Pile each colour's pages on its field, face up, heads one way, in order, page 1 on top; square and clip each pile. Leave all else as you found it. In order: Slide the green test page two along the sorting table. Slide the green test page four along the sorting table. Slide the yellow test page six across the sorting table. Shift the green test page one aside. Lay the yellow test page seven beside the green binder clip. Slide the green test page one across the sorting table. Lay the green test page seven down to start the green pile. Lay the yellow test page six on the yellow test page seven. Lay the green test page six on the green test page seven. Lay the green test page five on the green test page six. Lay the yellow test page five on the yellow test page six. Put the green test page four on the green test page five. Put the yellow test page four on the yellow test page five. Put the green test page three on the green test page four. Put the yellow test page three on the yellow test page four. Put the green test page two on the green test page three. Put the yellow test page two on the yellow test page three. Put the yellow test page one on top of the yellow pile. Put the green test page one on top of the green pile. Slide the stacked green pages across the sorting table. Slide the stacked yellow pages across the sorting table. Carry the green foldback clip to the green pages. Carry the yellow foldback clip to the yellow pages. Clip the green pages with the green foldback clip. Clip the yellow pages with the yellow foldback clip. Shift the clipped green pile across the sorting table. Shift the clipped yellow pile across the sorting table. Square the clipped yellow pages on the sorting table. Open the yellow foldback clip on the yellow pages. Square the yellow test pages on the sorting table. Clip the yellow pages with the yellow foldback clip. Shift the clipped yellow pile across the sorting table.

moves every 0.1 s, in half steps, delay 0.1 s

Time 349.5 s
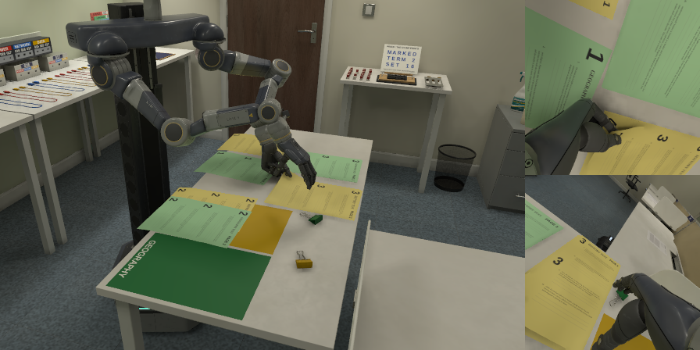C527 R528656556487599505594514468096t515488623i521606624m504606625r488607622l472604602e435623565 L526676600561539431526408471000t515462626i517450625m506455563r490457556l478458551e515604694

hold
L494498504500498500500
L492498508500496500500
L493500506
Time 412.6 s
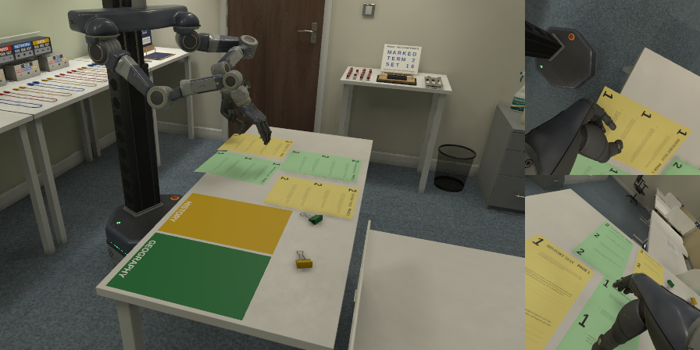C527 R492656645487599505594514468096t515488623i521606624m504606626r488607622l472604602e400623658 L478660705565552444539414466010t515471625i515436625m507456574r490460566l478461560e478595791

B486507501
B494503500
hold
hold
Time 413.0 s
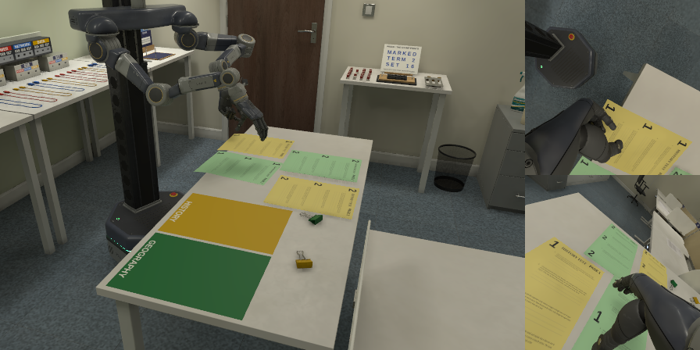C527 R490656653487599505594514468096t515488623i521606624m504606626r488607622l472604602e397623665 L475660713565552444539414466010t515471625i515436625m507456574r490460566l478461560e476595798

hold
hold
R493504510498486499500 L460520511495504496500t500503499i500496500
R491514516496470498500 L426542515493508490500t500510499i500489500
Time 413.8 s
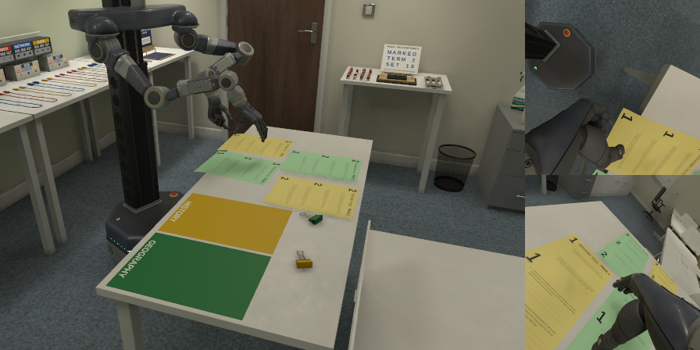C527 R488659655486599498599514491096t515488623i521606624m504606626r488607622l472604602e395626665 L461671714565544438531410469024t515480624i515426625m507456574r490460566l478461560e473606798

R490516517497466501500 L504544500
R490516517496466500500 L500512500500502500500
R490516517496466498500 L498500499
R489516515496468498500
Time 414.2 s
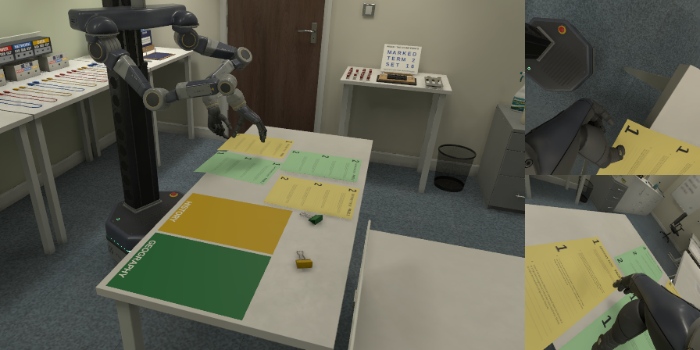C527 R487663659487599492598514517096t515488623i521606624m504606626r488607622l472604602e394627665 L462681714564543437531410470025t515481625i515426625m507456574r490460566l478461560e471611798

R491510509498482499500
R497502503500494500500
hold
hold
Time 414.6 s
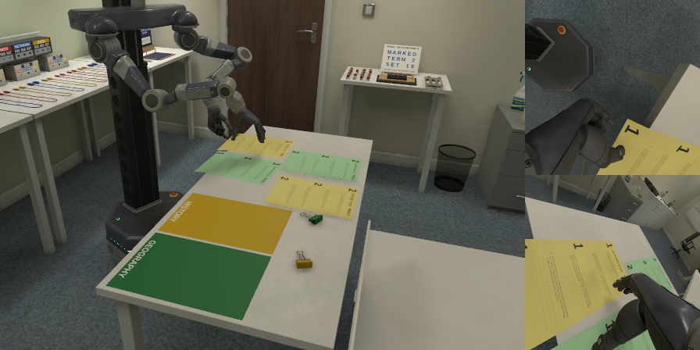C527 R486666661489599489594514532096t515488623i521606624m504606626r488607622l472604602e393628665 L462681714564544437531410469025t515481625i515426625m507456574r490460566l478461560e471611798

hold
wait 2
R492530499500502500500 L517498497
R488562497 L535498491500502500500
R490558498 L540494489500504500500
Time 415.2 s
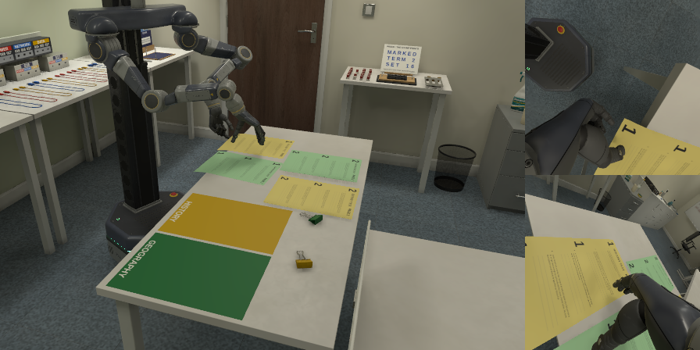C527 R485671661489599489594514531096t515488623i521606624m504606626r488607622l472604602e392629665 L465680714564544437531410469025t515481625i515426625m507456574r490460566l478461560e471610798

R496534498 L535488491
R497516501 L519474495500502500500
L508460497
Rm500501500 L511458494
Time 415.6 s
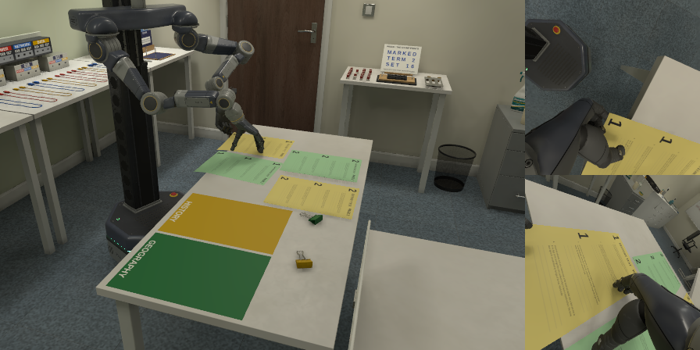C527 R485677661489599489594514531096t515488623i521606624m504606625r488607622l472604602e391632666 L471676712563544436531410469025t515481625i515426625m507456574r490460566l478461560e473603798

L518466493
L513482495e503488503
L503494497
Rm501501500 L500498500
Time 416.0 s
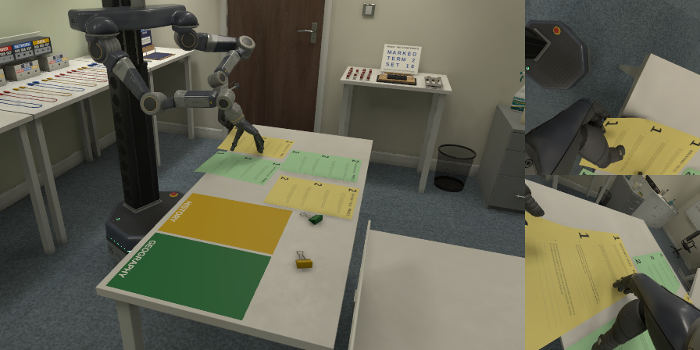C527 R485677661490599489594513531096t515488623i521606624m504606625r488607622l472604602e390632666 L474671711563544435531410469025t515481625i515426625m507456574r490460566l478461560e475598798

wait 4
L497500501
hold
L498500499
hold
hold
L497502501t500494500i500504500
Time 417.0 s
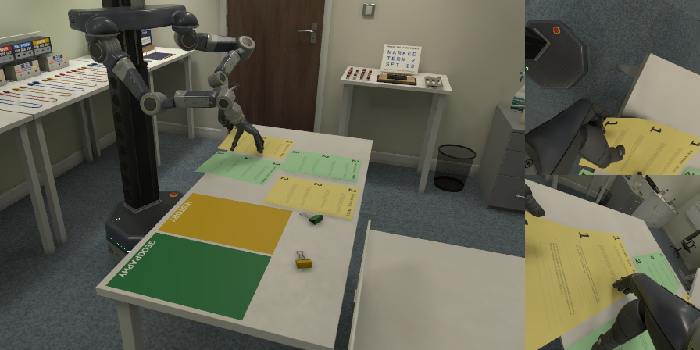C527 R485677661490599489594513531096t515488623i521606624m504606625r488607622l472604602e390632666 L474671711563544435531410469025t515481625i515426625m507456574r490460566l478461560e475598798

L495506502
L494508504t500494500i500504500
R497496501 L494508504t500495500i500504500
R497478501 L494508504t500495500i500504500
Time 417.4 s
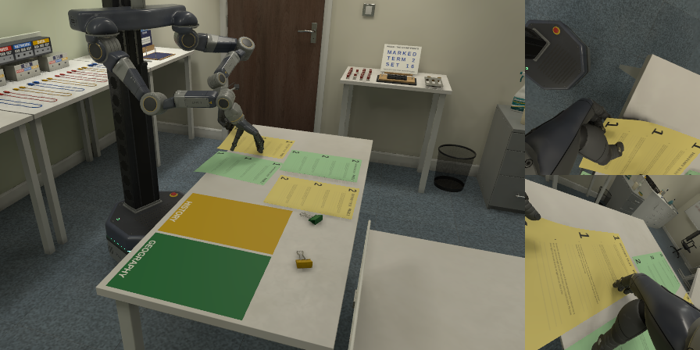C527 R485677661490599489594513531096t515488623i521606624m504606625r488607622l472604602e390632666 L474673711563544435530410469017t515475625i515430625m507456574r490460566l478461560e474599799

R498456499 L495508502t500495500i500504500
R496444498 L495506502t500495500i500504500
R496448500 L494506504t500496500i500504500
R498468499 L494508504t500495500i500504500
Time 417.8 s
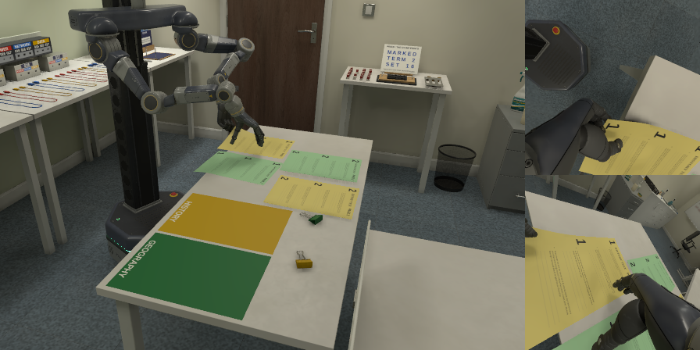C527 R485668661489599489594514531096t515488623i521606624m505607625r488607622l472604602e391631665 L473674712563544435530410469009t515469625i515434625m507456574r490460566l478461560e474601799

R498488499m499499500 L495508502t500495500i500504500
Lt500495500i500504500
Lt499495500i500504500
Lt500495500i501505500
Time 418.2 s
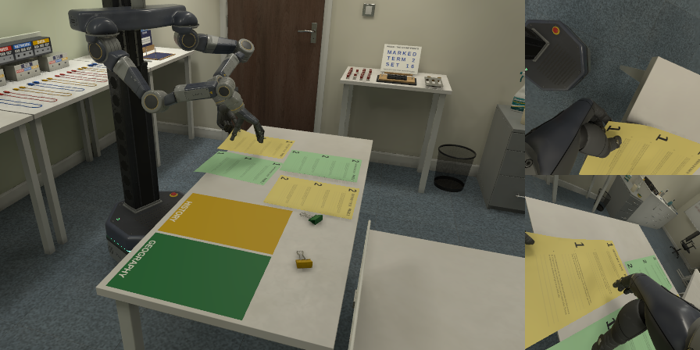C527 R485666661489599489594514531096t515488623i521606624m504606625r488607622l472604602e392630664 L473676712563544436531410469001t515463625i515439625m507456574r490460566l478461560e474602799

Lt500495500i501505500
Lt500494500i500505500
Lt500494500i500505500
Li501505500
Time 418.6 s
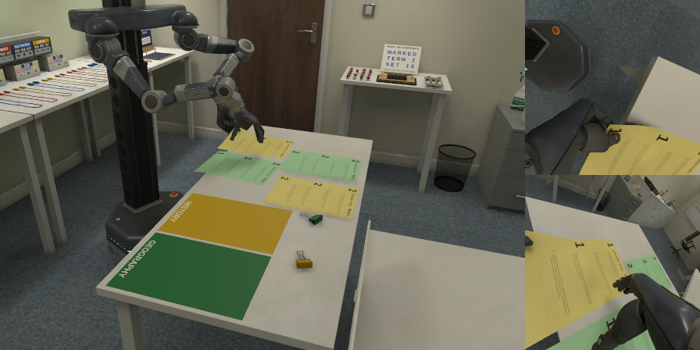C527 R485666661489599489594514531096t515488623i521606624m504606625r488607622l472604602e392630664 L473676712563544435531410469000t515458625i516444626m507456574r490460566l478461560e474602799

Lt500495499i501507499
Li501508498
Lt500493498i500505498
Lt501488496i502509497m500501499r500500499l501500499
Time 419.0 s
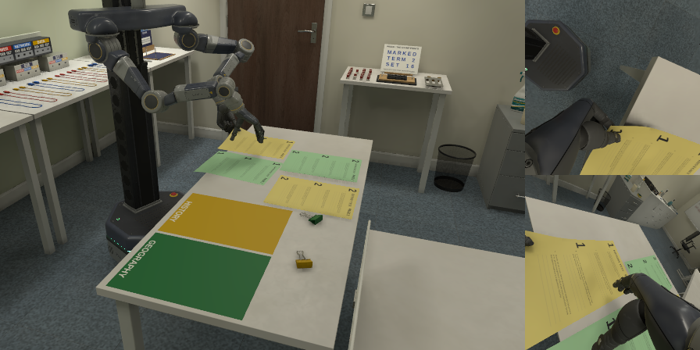C527 R485666661489599489594514531096t515488623i521606624m504606625r488607622l472604602e392630665 L473676712563544435531410469000t515459626i516445626m506456574r490460566l478461560e474602799

L497498501t501485496i502513496m500500497r500500497l501500497
R472490483502506501500 L498486504
R439480460502516501500 L499468506m500500497r500500497l501500497
R421474446503522499500 L505446509499500497500m500500497r500500497l501500497
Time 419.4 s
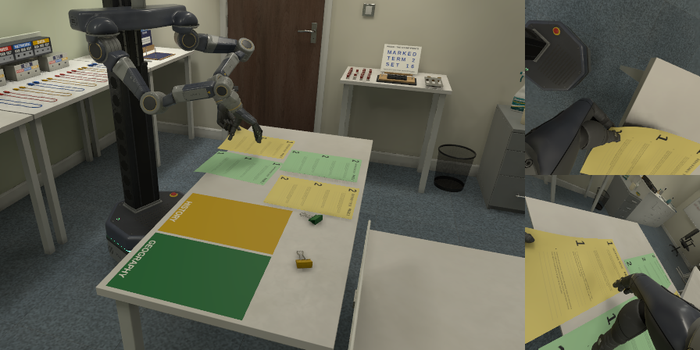C527 R481665658488599490595514528096t515488623i521606624m504606625r488607622l472604602e391631664 L473674713562544435531410469000t515458626i516446626m506455571r490460563l479461557e474601800

R418474444504524500500 L512426512495502496500m500500497
R418474444504524502500 L517416516493502495500m500500497r500500497l500500498
R419474445504522502500 L519412517492502492500m500500497r500499497l500500498e481432544
R419474445504522502500 L520412513492502492500m500500497l500500498e474432539
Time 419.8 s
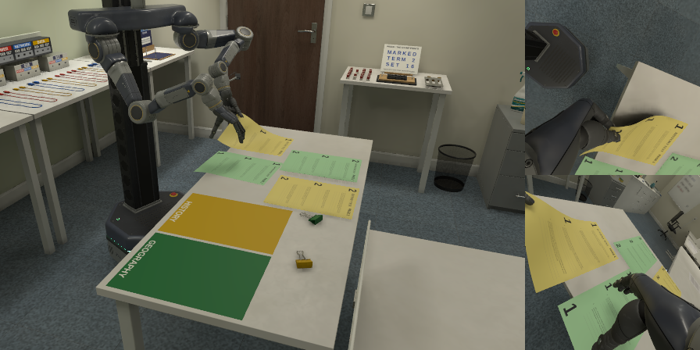C527 R463659646488599495599513510096t515488623i521606624m504606625r488607622l472604602e380639661 L476657716563540433528408471000t515458626i516446626m506455568r490460560l479461554e473588805

R418474442504524502500 L525412509492500492500m500500497r500499498l500499498e474430534
R418474442502522501500 L527410503491500491500m500500497r500499498
R420474443502522501500 L529408500491500491500m500500497
R419474445504522502500 L530406496491498490500r500499499l500499499e471462526
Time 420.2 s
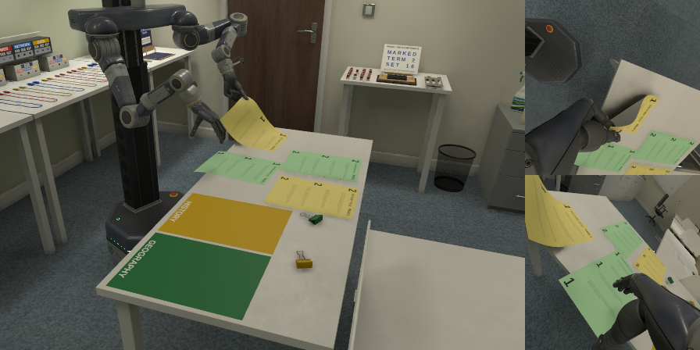C527 R446653633487599499599513493096t515488623i521606624m504606625r488607622l472604602e371644659 L482637718565532431522405477000t515458626i516446626m506455565r490459557l479460552e466572814

R419476447504522502500 L533406495491498490500e473492525
R444482462502516501500 L535406496491498491500m500500499r499499499l500499499e479512523
R478492486 L536406494489498491500r499499499l500499499e485514520
R496498498 L535412489489496491500e500518504
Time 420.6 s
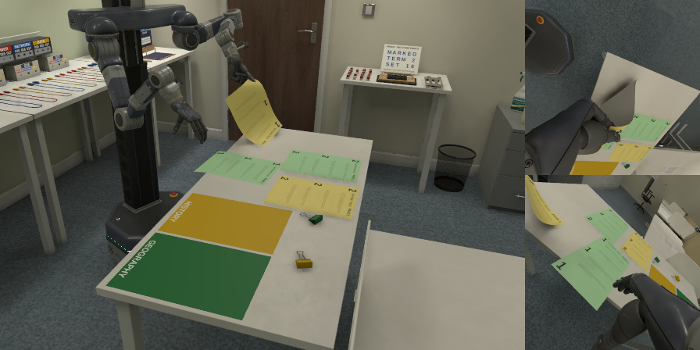C527 R432649624487599503597513480096t515488623i521606624m504606625r488607622l472604602e366645657 L490616716567523430516403483000t515458626i516446626m506455563r490458556l478459551e460567820

L538420484491496490500r500499499e511508494
L540436469492498492500e523494473
L543452453494500493500e541510457
L545472437e555522439
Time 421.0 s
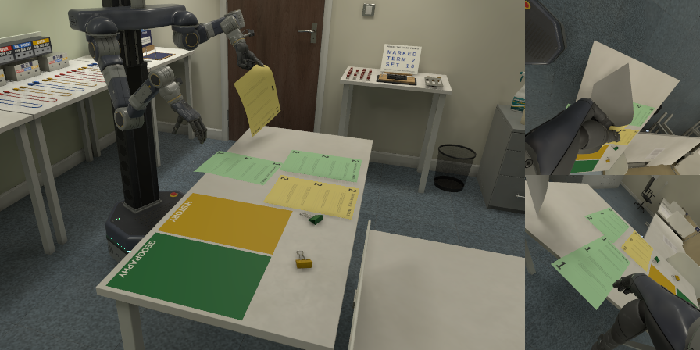C527 R432649624487599503597514480096t515488623i521606624m504606625r488607622l472604602e366645656 L499600711570515430511401490000t515458626i516446626m506455563r490457556l478458550e462568818

L550488426497502497500e553510429
L553496419
L552498418
L552498418496502498500
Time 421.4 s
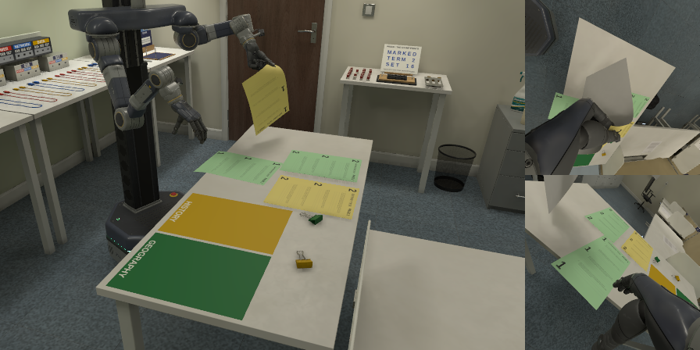C527 R432649624487599503597514480096t515488623i521606624m504606625r488607622l472604602e366645656 L511597694569512429509401491000t515458626i516446626m506455563r490457556l478458550e473570803

L552498416497502497500
L552498416e525500413
L550498417499502497500e519504417
L544496415497502497500e514506414
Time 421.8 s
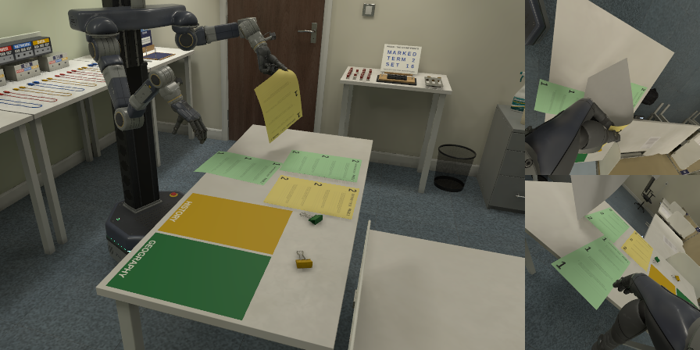C527 R432649624487599503597514480096t515488623i521606624m504606625r488607622l472604602e366645656 L523597675569511428507401492000t515458626i516446626m506455563r490457556l478458550e480571785

L534498412e509506406
L523498408e502504402
L512500405
L504498401
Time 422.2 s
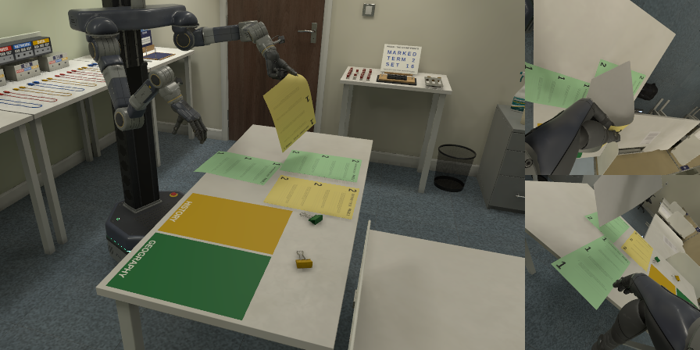C527 R432649624487599503597514480096t515488623i521606624m504606625r488607622l472604602e366645657 L531597655568509428507400493000t515458626i516446626m506455563r490457556l478458550e482572765

L500498402
L497498433
L496498474
L500496500498500499500
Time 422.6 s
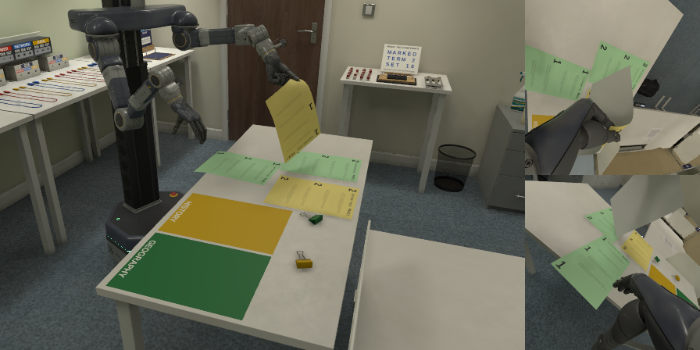C527 R432649623487599503597514480096t515488623i521606624m504606625r488607622l472604602e366645656 L531597637568510428506400493000t515458626i516446626m506455563r490457556l478458550e478574744

hold
L498498504
hold
hold
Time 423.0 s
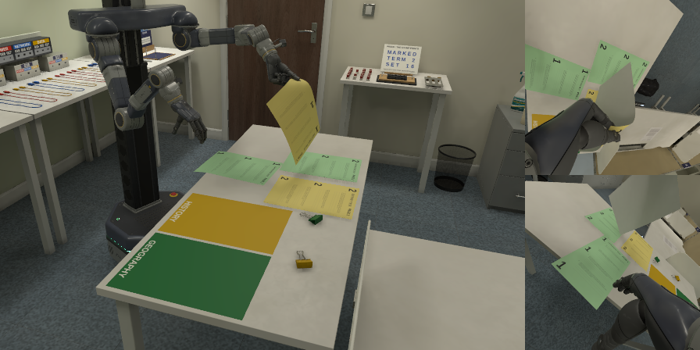C527 R432649624487599503597514480096t515488623i521606624m504606625r488607622l472604602e366645656 L531597638568509427506400494000t515458626i516446626m506455563r490457556l478458550e478574744

R500500500
hold
hold
hold
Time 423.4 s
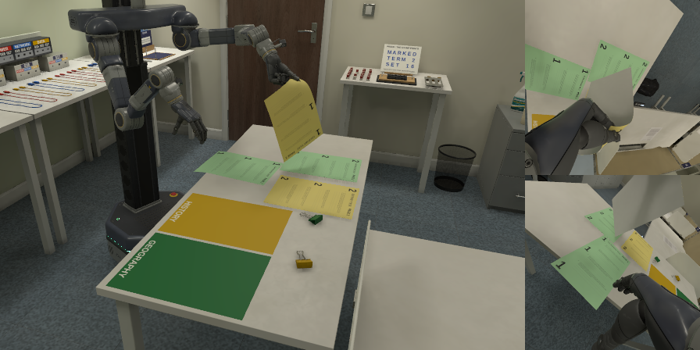C527 R432649623487599503597514480096t515488623i521606624m504606625r488607622l472604602e366645656 L531597637568509427506400494000t515458626i516446626m506455563r490457556l478458550e478574744

B502499500
B506497500
B512494500
L499502497 B519490500
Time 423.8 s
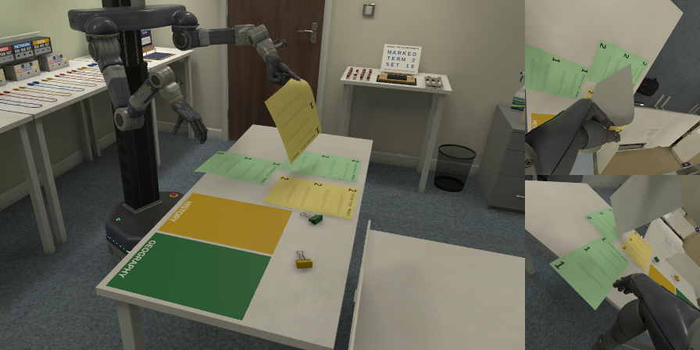C527 R433649622487599503597513480096t515488623i521606624m504606625r488607622l472604602e366645655 L532596636568509427506400494000t515458626i516446626m506455563r490457556l478458550e479574743

B526486500
B532483501
B538480501
B542478501
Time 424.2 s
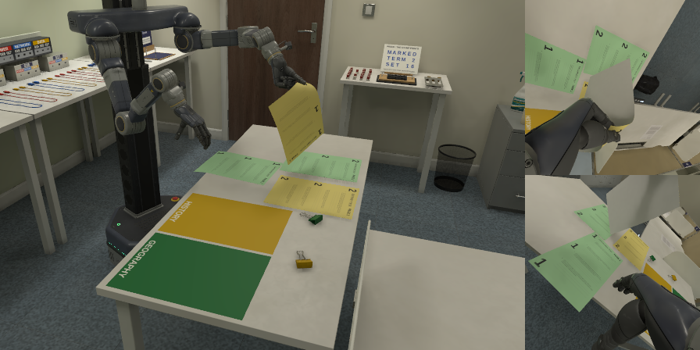C527 R438649609487599503597514480096t515488623i521606624m504606625r488607622l472604602e371645644 L537597623568509428506400494000t515458626i516446626m506455563r490457556l478458550e483574731

B546476500
B549475500
B551473501
B553472501
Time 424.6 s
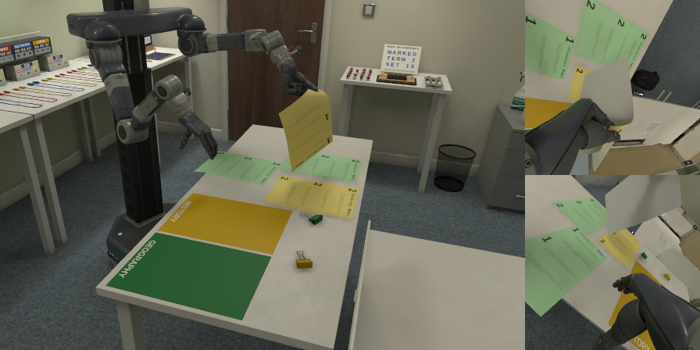C527 R447649587487599503597514480096t515488623i521606624m504606625r488607622l472604602e379645623 L546597601568509428506400494000t515458626i516446626m506455563r490457556l478458550e491574710

B554472501
B554473501
B552473501
R498498504 B550473501
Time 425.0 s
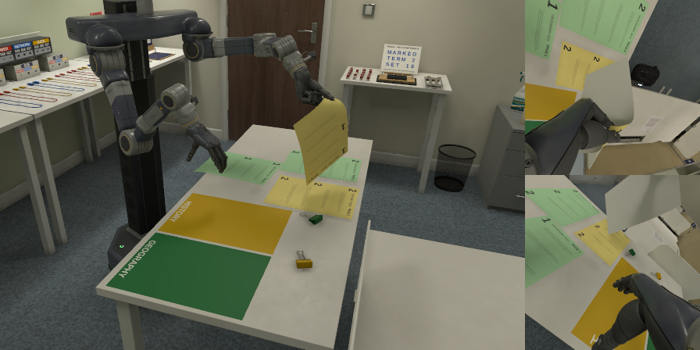C527 R457649562487599503597514481096t515488623i521606624m504606625r488607622l472604602e389645597 L556597576569509428506400494000t515458626i516446626m506455563r490457556l478458550e501574685

B548475500
B544477500
B539480501
B534482501
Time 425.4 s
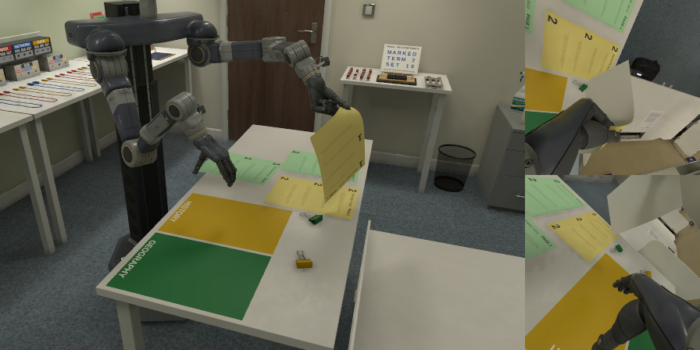C527 R466650540487599503597514481096t515488623i521606624m504606625r488607622l472604602e398645575 L565597554569509428506400494000t515458626i516446626m506455563r490457556l478458550e510574663

B529485500
B523488500
B516492500
B510495500
